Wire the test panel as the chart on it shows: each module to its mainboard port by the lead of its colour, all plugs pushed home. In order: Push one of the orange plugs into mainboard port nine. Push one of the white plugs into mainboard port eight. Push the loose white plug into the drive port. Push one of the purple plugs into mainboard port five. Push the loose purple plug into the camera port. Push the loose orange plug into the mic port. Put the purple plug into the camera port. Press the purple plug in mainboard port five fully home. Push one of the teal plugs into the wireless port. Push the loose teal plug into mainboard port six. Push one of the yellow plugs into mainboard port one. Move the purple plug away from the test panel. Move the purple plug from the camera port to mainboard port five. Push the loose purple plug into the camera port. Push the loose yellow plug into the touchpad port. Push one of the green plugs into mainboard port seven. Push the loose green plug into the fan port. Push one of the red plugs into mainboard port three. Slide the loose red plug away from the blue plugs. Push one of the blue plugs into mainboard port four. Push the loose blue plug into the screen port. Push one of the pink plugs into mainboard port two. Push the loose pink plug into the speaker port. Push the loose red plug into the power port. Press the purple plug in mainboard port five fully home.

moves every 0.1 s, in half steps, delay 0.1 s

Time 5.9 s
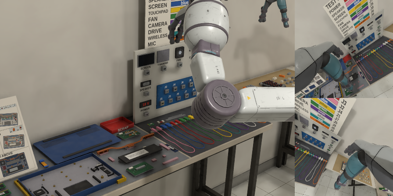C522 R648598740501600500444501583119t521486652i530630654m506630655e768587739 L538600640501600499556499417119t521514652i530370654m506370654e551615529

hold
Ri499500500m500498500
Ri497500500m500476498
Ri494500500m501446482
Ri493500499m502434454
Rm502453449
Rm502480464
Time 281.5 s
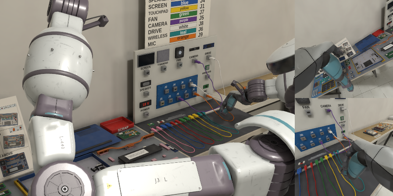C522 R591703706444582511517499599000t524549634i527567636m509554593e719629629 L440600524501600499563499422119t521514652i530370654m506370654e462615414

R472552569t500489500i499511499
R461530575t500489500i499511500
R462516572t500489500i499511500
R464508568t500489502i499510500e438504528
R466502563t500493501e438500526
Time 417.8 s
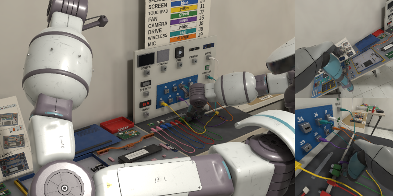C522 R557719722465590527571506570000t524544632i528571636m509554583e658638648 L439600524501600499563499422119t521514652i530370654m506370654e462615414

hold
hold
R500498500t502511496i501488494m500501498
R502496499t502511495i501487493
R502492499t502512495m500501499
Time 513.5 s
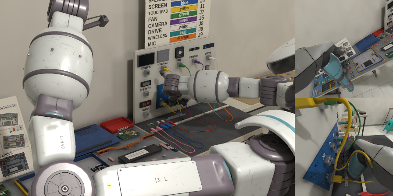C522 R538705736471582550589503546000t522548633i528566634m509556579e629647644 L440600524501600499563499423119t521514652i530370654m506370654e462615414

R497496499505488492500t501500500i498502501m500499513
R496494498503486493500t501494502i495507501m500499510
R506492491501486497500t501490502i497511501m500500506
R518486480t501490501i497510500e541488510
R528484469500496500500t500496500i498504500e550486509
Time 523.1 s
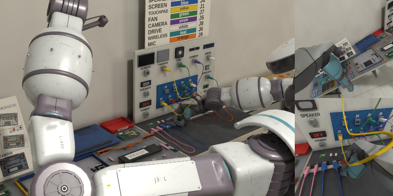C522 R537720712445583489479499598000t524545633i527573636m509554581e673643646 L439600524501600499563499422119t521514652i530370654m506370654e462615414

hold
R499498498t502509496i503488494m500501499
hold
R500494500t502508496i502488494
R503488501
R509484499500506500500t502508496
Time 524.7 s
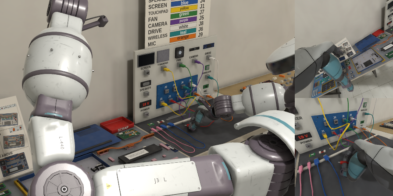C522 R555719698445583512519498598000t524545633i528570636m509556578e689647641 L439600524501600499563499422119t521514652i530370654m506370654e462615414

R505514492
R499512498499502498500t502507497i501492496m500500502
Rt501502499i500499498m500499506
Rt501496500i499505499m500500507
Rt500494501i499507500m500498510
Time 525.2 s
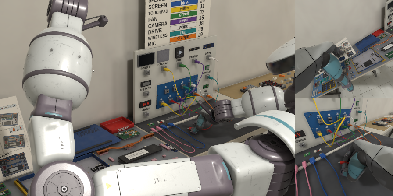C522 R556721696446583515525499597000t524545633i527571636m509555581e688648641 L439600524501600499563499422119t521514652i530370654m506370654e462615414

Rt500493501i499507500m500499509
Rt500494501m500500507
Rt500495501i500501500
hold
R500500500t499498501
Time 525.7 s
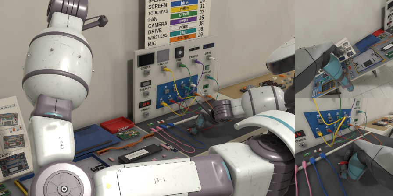C522 R556721696446583515525499597009t525537633i526579635m509554593e688648641 L439600524501600499563499422119t521514652i530370654m506370654e462615414

R500496500
R504486500t499497501i500501500
R511470498t500499500
R512470497t500501500
R506484499
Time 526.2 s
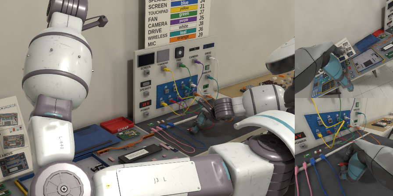C522 R558717696446583515525499597012t524535634i526579635m509555593e690646641 L439600525501600499563499422119t521514652i530370654m506370654e462615414

hold
hold
hold
R484498500500504500500t500497500i499504500e481496507
R466498502498506501500t500494500i499506500
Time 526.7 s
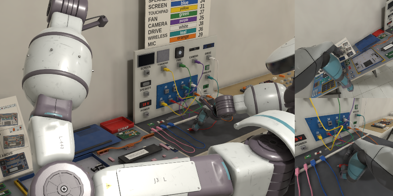C522 R558716696447583515525499597011t524536634i526580635m509555593e689645641 L439600525501600499563499422119t521514652i530370654m506370654e462615414

R451498504498508501500
R445500510498508501500
R441502519499508503500
R446502526501508502500e435508512
R450502526501508502500e438504510
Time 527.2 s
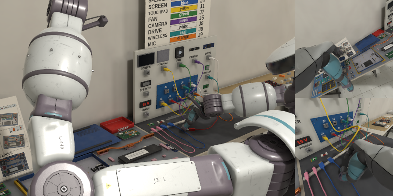C522 R545716699446583517531500595019t524531634i525585635m509555593e677648644 L439600524501600499563499422119t521514652i530370654m506370654e462615414

R456502524501508502500
R466504518500504500500
R476502515
R486500508
hold
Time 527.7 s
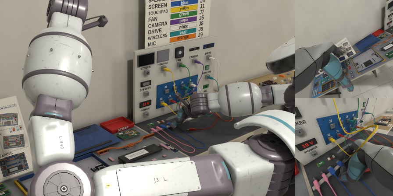C522 R534716705447582520535501593019t524531634i525585635m509555593e664650645 L439600525501600499563499422119t521514652i530370654m506370654e462615414

hold
hold
R490506503500496500500t500501500i500499500
R483512506500494500500
R485512507501496502500
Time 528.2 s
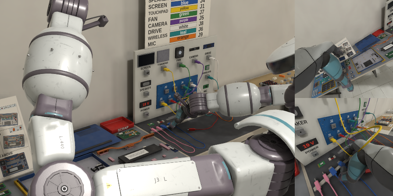C522 R533717705447582519535500594019t524531634i525585635m509555593e663650645 L440600524501600499563499422119t521514652i530370654m506370654e462615414

R494510506503498501500
R503506505504504500500
R510502505503510498500
R515502505502518499500e489498502
R518502506502528499500e479502501
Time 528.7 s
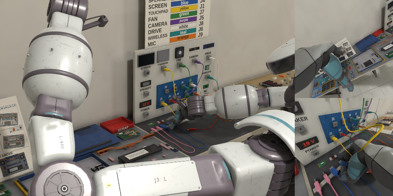C522 R532719707447582522536498593018t524531634i525584635m509555593e661652645 L439600525501600499563499422119t521514652i530370654m506370654e462615414

R520502506502534499500e474508499
R519502505500536500500e467510499
R512502497500536500500e464510498
R503500493499532498500
R499502494499520498500
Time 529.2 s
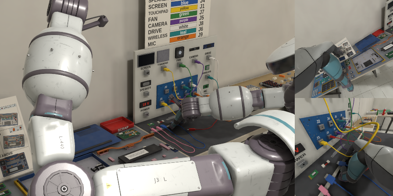C522 R538719709455582537562498579018t524531634i525584635m509555593e654653645 L439600525501600499563499422119t521514652i530370654m506370654e462615414

hold
hold
hold
R495500499498512501500t500503499i500498500
R489502497498526501500t500502499i500497499m500500499
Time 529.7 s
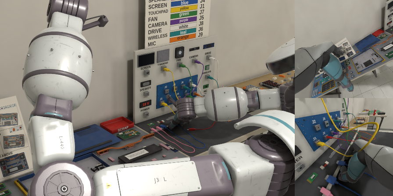C522 R538720708460582541569498572018t524532634i525584635m509555593e649655645 L440600525501600499563499422119t521514652i530370654m506370654e462615414

R487504498500528500500t500501500i500499500m499500500
R491506501499522498500i500499500
R496502500499512498500t500503499i500496499m500500498
R500500500500504500500t500499500i500499500m501500500
Rt500500501i500501500
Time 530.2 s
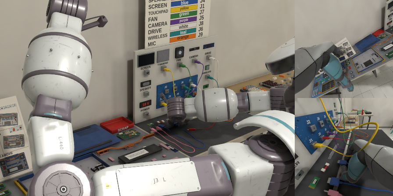C522 R536720708467582547581499559014t524534633i526581635m508555592e640657643 L439600524501600499563499422119t521514652i530370654m506370654e462615414

Rt500500501i500499501m500500501
Rt500504500i500496500
Rt500505500
Ri500495500
Ri500495500
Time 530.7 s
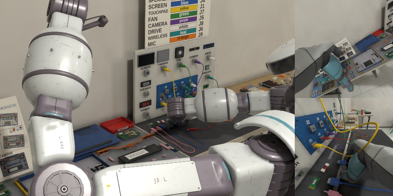C522 R536720708467582547581499558008t524538633i526577635m509554592e640657643 L439600524501600499563499422119t521514652i530370654m506370654e462615414

Rt500502500
Rt500500499i500497499
Rt501506497i501493497m500500497
Rt501511495i502488494m500499496
Rt502513495i503488494m500500496
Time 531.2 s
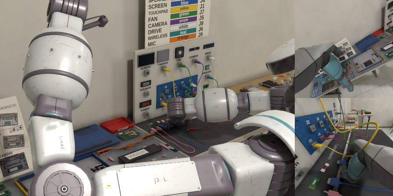C522 R536720708467582547581499558005t524539633i527574635m509554592e640657643 L439600524501600499563499422119t521514652i530370654m506370654e462615414

Ri502488494m500500496
Rm500500496
Rm500500496
Rm500500496
hold
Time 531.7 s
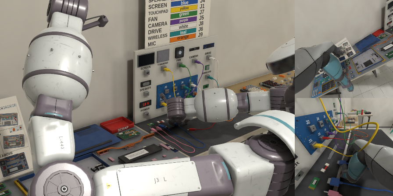C522 R536720708467582547581499558004t524540633i527573635m509554584e640657643 L439600525501600499563499422119t521514652i530370654m506370654e462615414

Rm500500496
hold
hold
R501498502m500501498
R500496500
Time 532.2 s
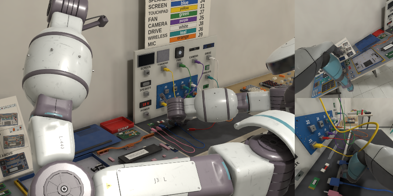C522 R536720708467582547581499558004t524540633i527573635m509554580e640657643 L439600525501600499563499422119t521514652i530370654m506370654e462615414

R502492499e499490503
R502490496
R510490489
R517496478
R525494471
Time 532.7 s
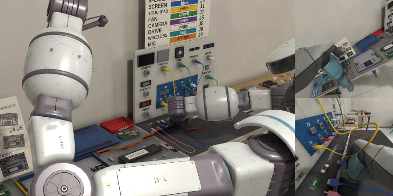C522 R538718706468582547581499558004t524540633i527573635m509555578e643656644 L439600524501600499563499422119t521514652i530370654m506370654e462615414

R534492463e535494504
R540488455e545490505
R547482450e553492503
R554472451e558488502
R558458458e560480503
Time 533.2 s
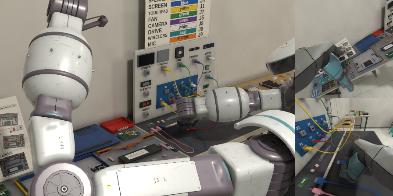C522 R547715696467582547581499558004t524540633i527573635m509555578e653655645 L439600525501600499563499422119t521514652i530370654m506370654e462615414

R553442475e556472504
R544428495e549466503
R535420511e537462503
R530420522e530462503
R519422535497500499500e521462504
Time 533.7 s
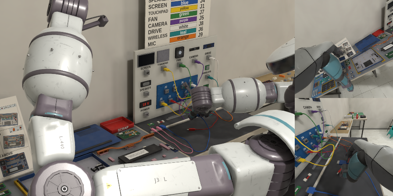C522 R560698691467582547581499558004t524540633i527573635m509555578e668647646 L439600524501600499563499422119t521514652i530370654m506370654e462615414

R506426548e503464505
R489438558
R475452567
R461472571
R453492573e445492505
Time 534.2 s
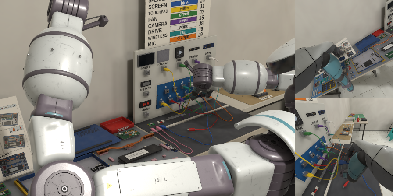C522 R560680705467583546581500558004t524540633i527573635m509555578e667639647 L440600524501600499563499422119t521514652i530370654m506370654e462615414

R456510574e442494505
R463522574e452502501
R477538570501500502500
R489542567
R491538559
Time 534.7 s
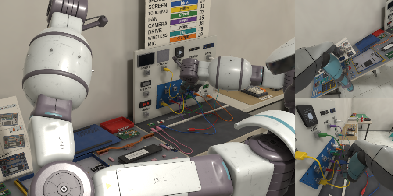C522 R549685727468583545581500558004t524540633i527573635m509555578e651640648 L439600524501600499563499422119t521514652i530370654m506370654e462615414

R488528549
R482514539
R483506529e471498499
R488502514
hold
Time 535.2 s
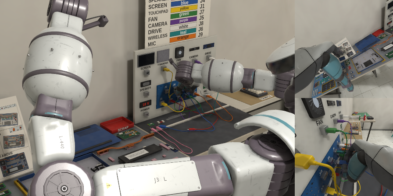C522 R545690738467583545581500558004t524540633i527573635m509555578e643641647 L439600525501600499563499423119t521514652i530370654m506370654e462615414

hold
hold
hold
hold
R489500509497504499500
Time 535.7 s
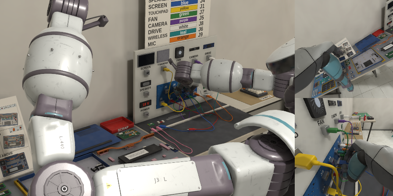C522 R545690738467583546581500558004t524540633i527573635m509555578e643641647 L439600525501600499563499422119t521514652i530370654m506370654e462615414

R482500516497508499500
R482500513497506499500
R490500511
hold
R499500503
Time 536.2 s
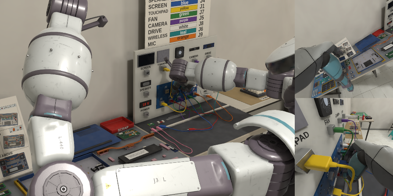C522 R542690741469584545583501555004t523540633i527573635m509555578e636641646 L439600524501600499563499422119t521514652i530370654m506370654e462615414

R499502503
R499504503
R499504503
R499504503
R499506503
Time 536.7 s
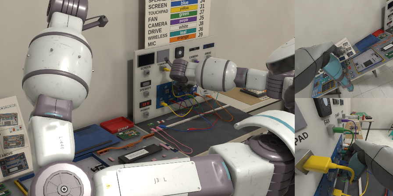C522 R542690741469584545583501555004t523540633i527573635m509555578e636641646 L439600524501600499563499422119t521514652i530370654m506370654e462615414

hold
R501504502
R502504503
R500502504
R499500503
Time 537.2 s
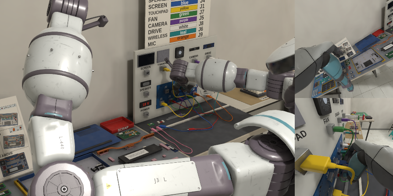C522 R542691742469584545583501555004t523540633i527573635m509555578e636642646 L439600524501600499563499422119t521514652i530370654m506370654e462615414

R496498500
R493500500
R494500501
R496500505
hold
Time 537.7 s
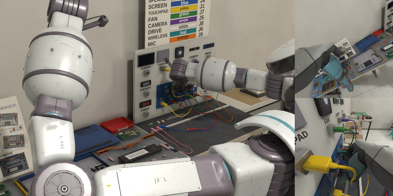C522 R542690742469584545584501555004t523540633i527573635m509555578e635642646 L440600524501600499563499422119t521514652i530370654m506370654e462615414

hold
hold
R497502502497498499500t503518492i503483491
R496502505495498499500t504519491i504482490
R494502506490498503500i504481490
R494502506490498511500t504519491
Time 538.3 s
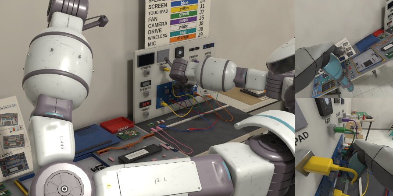C522 R542690742469585543583502556004t523540632i527573635m509555578e635641646 L440600524501600499563499422119t521514652i530370654m506370654e462615414

R494506506498500513500
R494508506505500509500e510502501
R492506507509500499500
R491504505511500491500
R491504505512500486500
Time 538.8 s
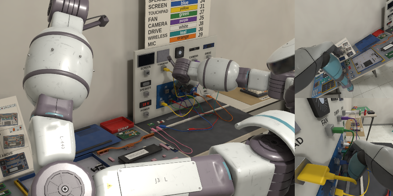C522 R542691743464582545583505556004t522540632i527573635m509555578e637642646 L440600524500600499563499422119t521514652i530370654m506370654e462615414

R490502506510500482500
R491500508498500480500
R490498511485500483500
R490500511481502495500
R490502511484502508500
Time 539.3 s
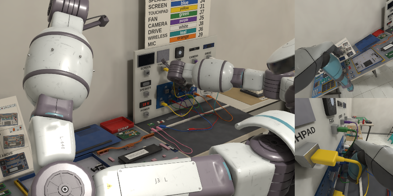C522 R542690743475586545583494556004t522540632i527573635m509555578e631641645 L440600524500600499563499422119t521514652i530370654m506370654e462615414

R490504511487500513500
R492506510490500511500
R492506507503500505500e498498501
R491506508513498499500
R491506508511498495500
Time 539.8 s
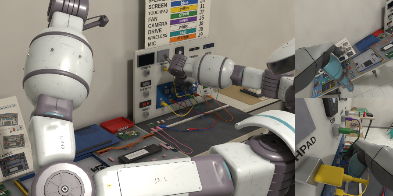C522 R541690743468587539583505555003t521541632i527573635m509555578e631640645 L440600524501600499563499422119t521514652i530370654m506370654e462615414

hold
R491506508500500500500
hold
hold
R495504503
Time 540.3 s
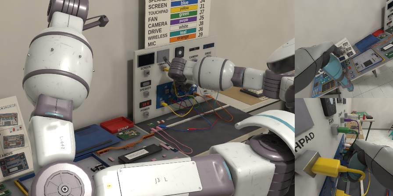C522 R541690744469585544583502556003t521541632i527573635m509555578e632641645 L440600524501600499563499422119t521514652i530370654m506370654e462615414

R498502501t505514495i503487493m500500503
R497502499t503504499i501498498m500500507
R498500497t502497501i499506500m500499513
R502496492t501496501i498507500
R510492485t502498501i499503500m500500507
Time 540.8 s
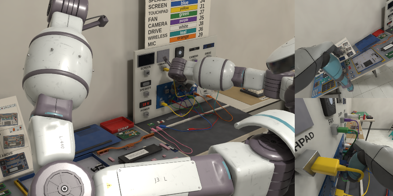C522 R541690743469585543583502556006t523539633i527577635m509554589e634641646 L439600524501600499563499423119t521514652i530370654m506370654e462615414

R522484475t501497500i499504500
R529476466i500502500
R533476459i500501500e554486507
R535482453
R540486446499498498500
